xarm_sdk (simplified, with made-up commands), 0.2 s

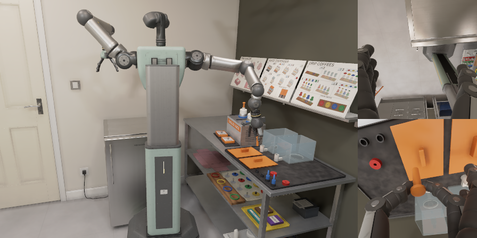R -227 -593 188, 3 -20 -98, 100 5 2, 8, tips 0 -14 144, 23 78 145, 0 12 146, -23 79 145. L 391 399 565, 0 0 -100, 0 -100 0, 126, tips 0 76 145, 23 -74 147, 0 -74 147, -23 -74 147. Base. Camera -1637 84 728, 96 -12 -27, -12 -99 1
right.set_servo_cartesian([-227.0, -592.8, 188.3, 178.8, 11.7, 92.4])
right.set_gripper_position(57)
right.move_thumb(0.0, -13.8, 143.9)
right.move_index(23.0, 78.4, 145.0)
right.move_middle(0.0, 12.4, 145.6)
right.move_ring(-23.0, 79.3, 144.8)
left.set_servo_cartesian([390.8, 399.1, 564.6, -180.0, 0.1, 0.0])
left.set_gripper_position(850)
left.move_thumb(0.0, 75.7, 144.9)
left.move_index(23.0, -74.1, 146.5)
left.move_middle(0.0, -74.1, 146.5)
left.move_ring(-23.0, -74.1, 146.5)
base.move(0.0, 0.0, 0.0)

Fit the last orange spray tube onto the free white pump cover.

right.set_servo_cartesian([-186.1, -605.5, 204.4, 178.4, 11.4, 101.5])
right.set_gripper_position(0)
right.move_thumb(0.0, -5.5, 140.3)
right.move_index(23.0, 79.0, 144.6)
right.move_middle(0.0, -1.8, 139.5)
left.set_servo_cartesian([390.8, 399.2, 564.5, -180.1, 0.1, 0.0])
base.move(0.1, -0.1, 0.0)
